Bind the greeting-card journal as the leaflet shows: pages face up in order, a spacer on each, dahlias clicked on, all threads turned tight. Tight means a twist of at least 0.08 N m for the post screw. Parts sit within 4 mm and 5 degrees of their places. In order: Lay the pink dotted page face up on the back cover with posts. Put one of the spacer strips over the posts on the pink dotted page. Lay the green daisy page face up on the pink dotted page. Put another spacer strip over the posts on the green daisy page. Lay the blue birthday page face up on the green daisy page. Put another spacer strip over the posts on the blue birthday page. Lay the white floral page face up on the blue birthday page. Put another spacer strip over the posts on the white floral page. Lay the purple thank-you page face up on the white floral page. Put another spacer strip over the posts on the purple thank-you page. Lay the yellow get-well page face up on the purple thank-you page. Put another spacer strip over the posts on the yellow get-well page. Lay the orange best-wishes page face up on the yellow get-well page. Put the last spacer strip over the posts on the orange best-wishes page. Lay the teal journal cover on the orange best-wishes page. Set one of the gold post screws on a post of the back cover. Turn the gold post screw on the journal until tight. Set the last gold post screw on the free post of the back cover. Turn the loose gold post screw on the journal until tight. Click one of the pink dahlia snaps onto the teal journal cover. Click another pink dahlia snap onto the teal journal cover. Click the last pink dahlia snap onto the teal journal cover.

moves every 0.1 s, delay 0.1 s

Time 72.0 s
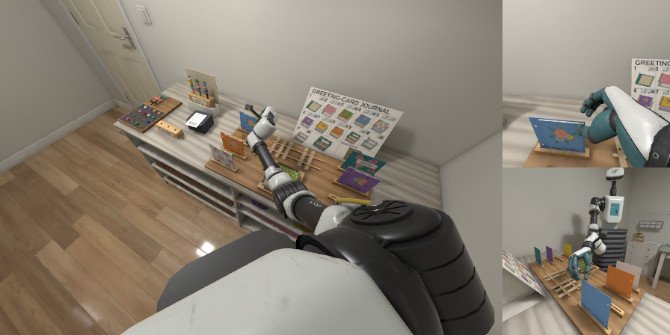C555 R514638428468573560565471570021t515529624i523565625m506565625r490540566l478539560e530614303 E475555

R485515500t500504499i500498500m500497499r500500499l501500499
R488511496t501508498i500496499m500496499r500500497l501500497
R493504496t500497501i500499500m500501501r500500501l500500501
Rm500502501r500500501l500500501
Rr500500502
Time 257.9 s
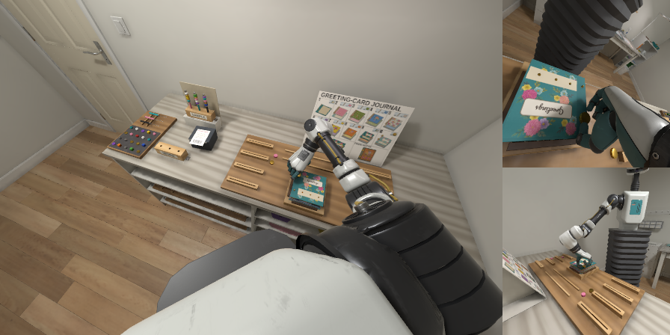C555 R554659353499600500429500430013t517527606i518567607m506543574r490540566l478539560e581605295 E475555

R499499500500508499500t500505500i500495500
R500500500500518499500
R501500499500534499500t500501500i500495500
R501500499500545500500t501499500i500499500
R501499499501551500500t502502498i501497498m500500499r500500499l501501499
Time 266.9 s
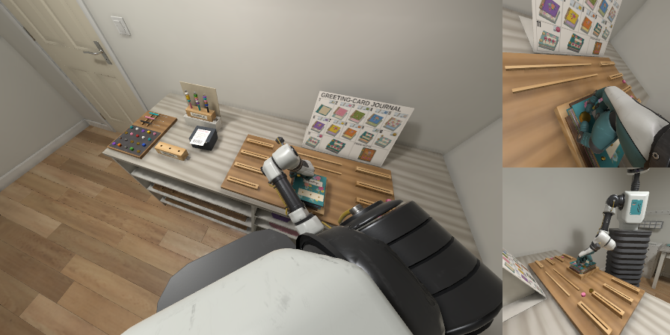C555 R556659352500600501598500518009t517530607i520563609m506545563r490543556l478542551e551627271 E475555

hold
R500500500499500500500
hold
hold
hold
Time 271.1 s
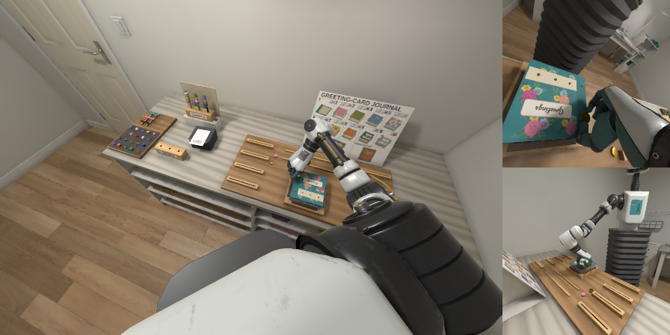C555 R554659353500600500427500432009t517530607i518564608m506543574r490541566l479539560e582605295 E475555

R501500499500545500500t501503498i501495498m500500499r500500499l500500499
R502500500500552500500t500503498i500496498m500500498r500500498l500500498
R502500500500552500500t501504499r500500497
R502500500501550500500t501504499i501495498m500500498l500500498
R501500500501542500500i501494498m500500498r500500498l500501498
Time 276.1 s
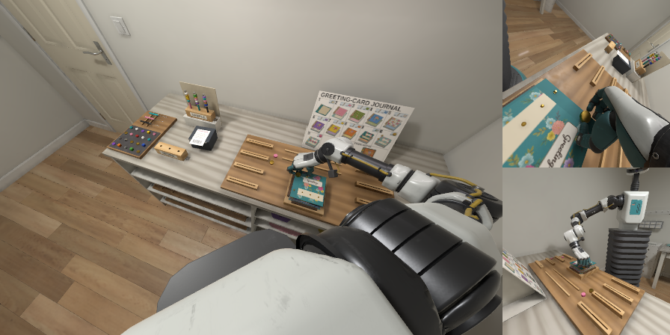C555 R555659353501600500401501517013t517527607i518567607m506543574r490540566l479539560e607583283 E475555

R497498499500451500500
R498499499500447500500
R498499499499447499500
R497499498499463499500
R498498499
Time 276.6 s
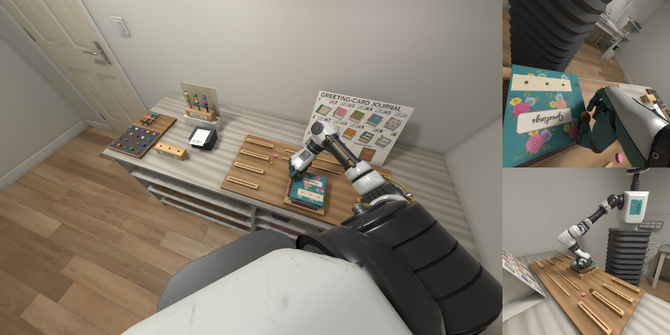C555 R554659353499600501419500441013t517527607i518567607m506543574r490540566l479539560e586603293 E475555

hold
R501499499500500499500
hold
hold
R499499499500508499500t500505499i500496500
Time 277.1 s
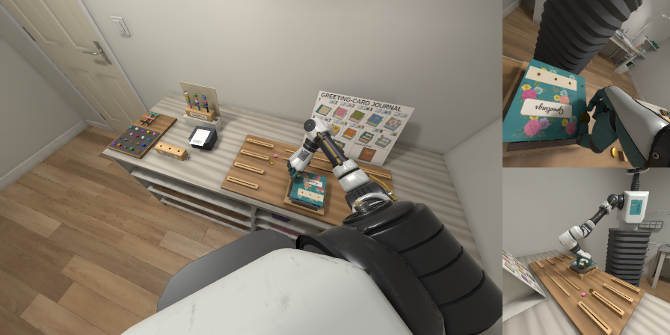C555 R554659353500600500428500430013t517527607i518567607m506543574r490540566l479539560e581605295 E475555

R500500499500517499500i500495500
R501500499501532500500t500501500
R501500499501545500500t501499500i500499500
R502499499500551500500t501505498i501494497m500500498r500500499l500500499
R502499499500552500500t502512495i502489494m500500497r500500497l500500497
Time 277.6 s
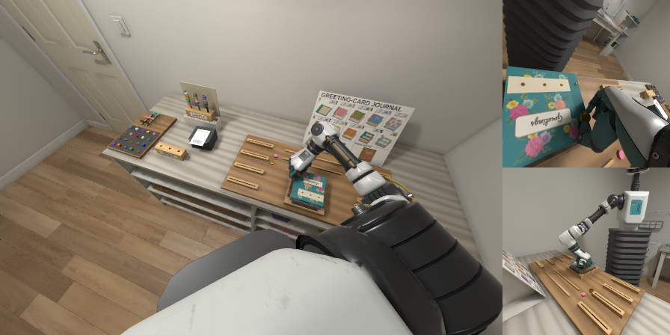C555 R554660353501600500408501460010t517529606i518564608m507543574r490540566l479539560e592599289 E475555

R501499500501549501500t502515494i503486493m500500497l501500497
R501499500501543501500m500500497r500500497
R501499500501537501500t502515493i503484492m500500497r500500497l501501498
R501499499500533500500m500500497l500500498
R500500499500531500500m500500497r500500497l500500498
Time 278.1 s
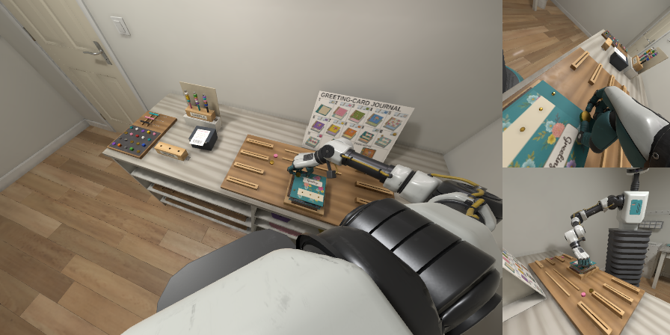C555 R555660353501600500406501534008t517530606i519564608m507544570r491540562l479540556e610579281 E475555

R500500499500530500500m500500497l500500498
R500500499501530500500m500500497r499501497l500501498
R500499499501530500500
R500499499501532500500m500501498l500501498
R500500499500539500500
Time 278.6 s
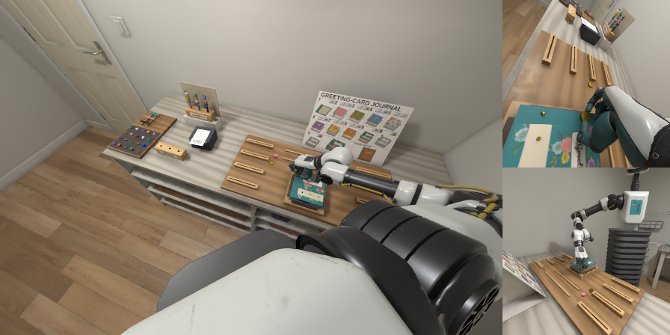C555 R555659353500600500433500574008t518530606i519564608m507544565r490541558l479541553e612579274 E475555

R500500499500547500500m500501498r500501499
R500500498500554500500
R500500498500558500500
R499500499500561499500r500501499l500501499
R499500499500562499500
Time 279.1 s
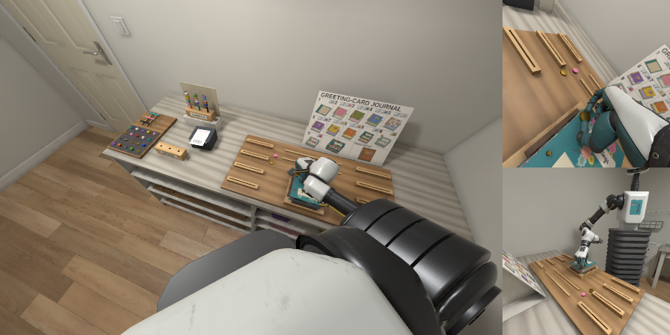C555 R556659353499600500503500600009t518530607i519564608m507545563r490542557l478541551e595606258 E475555

R499500499500562499500
R499500499500562499500
R498500499499562499500
R498500499499562500500
R498500499499548499500
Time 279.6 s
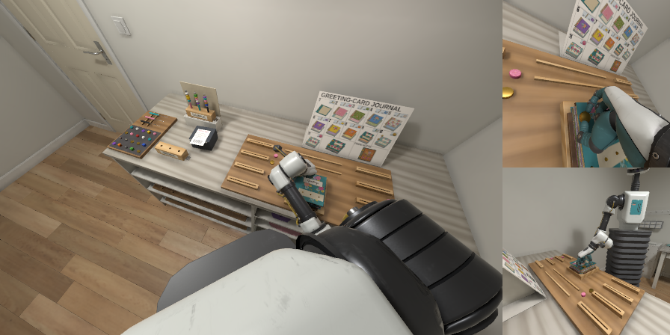C555 R556659352500600501587500549009t518530607i519563608m507545563r490542556l478542551e558627264 E475555

R499500499499526499500
hold
R500500499500501500500
hold
hold
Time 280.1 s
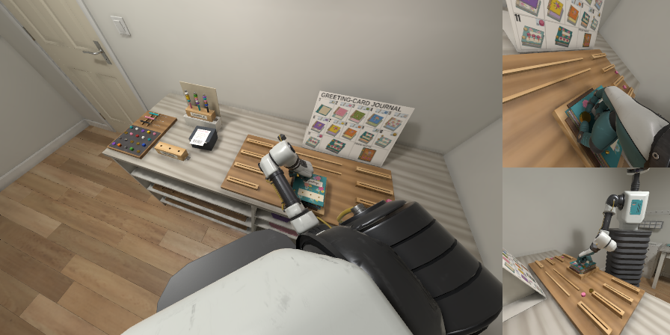C555 R555659352500600500600500508009t517530607i519563608m507545563r490542556l478542551e549627273 E475555

R500499500499496500500t502511495i501489494
R500498500500489500500t500503499i500497499
R501499500500470500500t500499500i500501500
R501499501500452500500t499496501i500504500
R501499501500440500500
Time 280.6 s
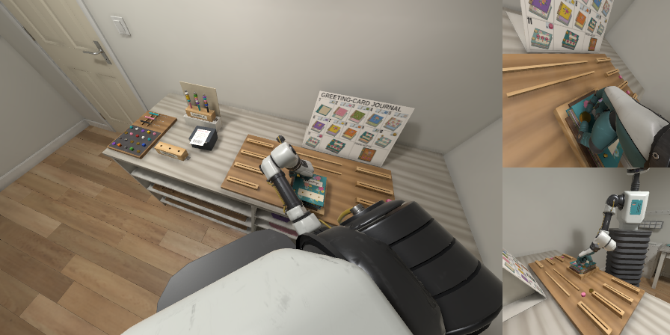C555 R556659352500600500597500523010t518529607i519563608m507545563r490542556l478542551e552627269 E475555

R501498501501436500500t499498500i500502500
R501498501501435500500
R499498501501435500500t500500499
R498498501500438501500
R497498501500441501500t500501500i499500500m500499505r500498503l500499501
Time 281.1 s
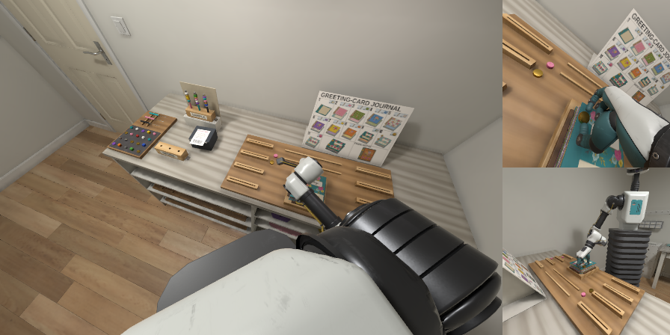C555 R556660353501600500531499595015t517526607i519567608m507545563r490542556l478542551e583616257 E475555

R497498501500447501500m500498507r500498506l501498505
R497498501500453501500m500498507r500499505l500498504
R497498501500457501500m500500506r500500503l501498506
R497498502500461501500i499500499r500500502
R498498502500466501500r500500502
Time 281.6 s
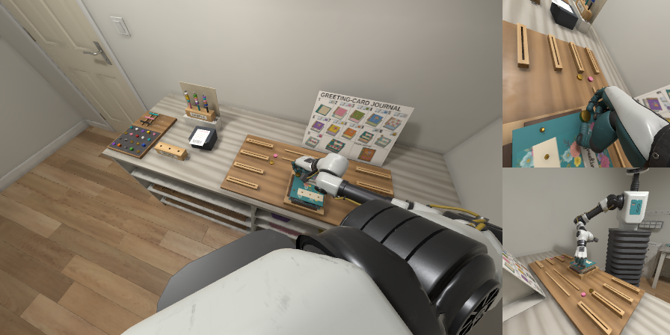C555 R555659353501600500449500586013t517527607i518567608m507543571r490541561l478539556e610585269 E475555

R498498501500469500500r500500502
R499498501500470500500r500500502l500500501
R498498500500470500500m500500501r500500502
R498498500500468500500r500500502
R497498499499465500500
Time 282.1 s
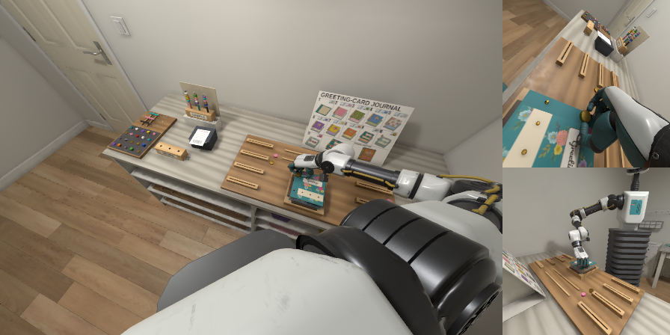C555 R555660353501600501413500549013t517527607i517567607m507543573r490540565l479539559e612576280 E475555

R496498499499464500500
R496498499499460501500
R496498499500455500500
R497498499500451500500
R497499499500447499500
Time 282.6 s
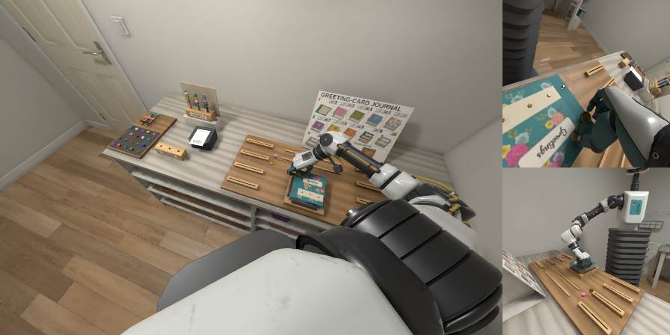C555 R554659353500600501401500489013t517527607i517567607m507543574r490540566l479539559e601592285 E475555

R498499499499448499500
R498498499499463499500l500500501
R499498499
hold
R501499498500500499500
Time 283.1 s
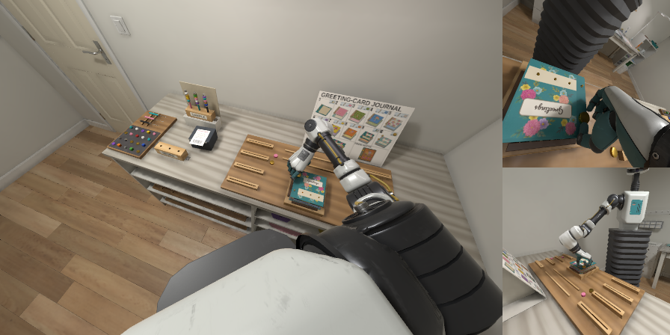C555 R554659353500600500429500430013t517527607i517567607m507543574r490540566l478539560e582605295 E475555

hold
R500499499500504500500t501505499i501495500
R499500500500512500500
R500501500500525499500t500501500
R501500499500539499500t500499500i499500500
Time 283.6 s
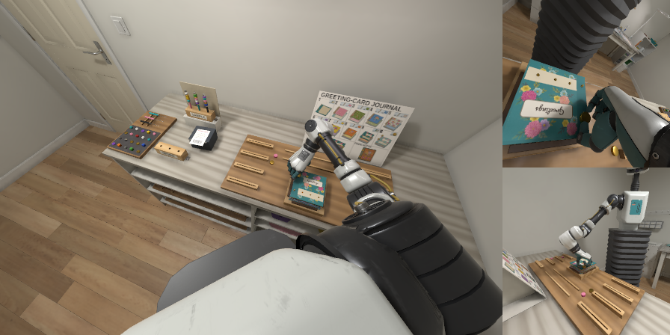C555 R554659353500600500425500434009t517529607i518564608m507543574r490540566l478539560e583604294 E475555

R501500499501549500500t500503499i500497499m500500499r500500499l501500499
R502499500501552501500m500500498r500500498l501501498
R502499500501552501500t501505498i501495498m500500497r500500497
R501499500500546500500i501494498m500500497l500500498
R501500500500539500500t501505498r500500498l500500498
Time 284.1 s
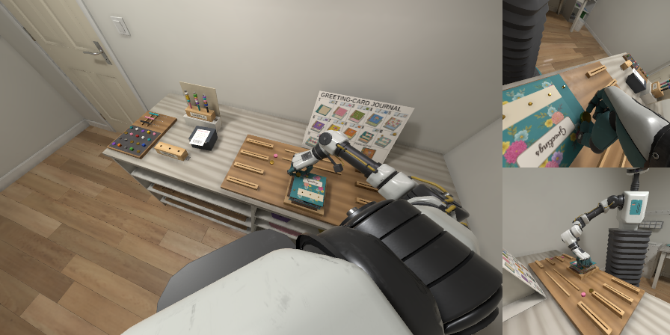C555 R555660353501600500400501502009t517530606i518564608m507543572r490540564l479540558e604589284 E475555

R501500500501534500500i501492497m500500498r500501498l500500498
R501500500501532500500t501506498r500501498l500501498
R501500499501531500500i501491497m500500498
R501500499500530500500t500507497i502491496r500500498l500501499
R500500499500530500500t500508497i502490496l500500499
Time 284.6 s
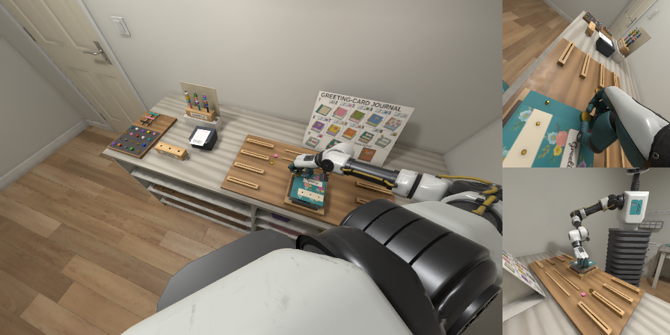C555 R555660353501600500417501556009t518530606i518564608m507544569r490541561l479540555e612576279 E475555

R500500499501530500500i502490495m500501499l500500499
R500500499501535500500t500509496i502489495m500501498r499501499l500500499
R501500499500543500500
R501500499500551500500t500510496i502488494r500501499l500500499
R500500498501557500500
